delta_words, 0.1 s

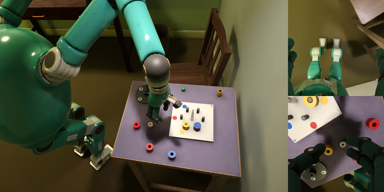R -19 643 387, 0 100 -1, -63 -1 -78, 33, tips 0 -26 146, 12 25 147, -12 25 147. L -289 561 902, 0 100 0, 80 0 -60, 126, tips 0 75 145, 12 -74 147, -12 -74 147. Base. Camera 768, -10 80 58, 99 13 0

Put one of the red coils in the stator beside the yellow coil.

R left 54 down 7 away 6 cw 12 open 1t500500500i500500500m500501500 L right 0 tipaway 0 B500500500
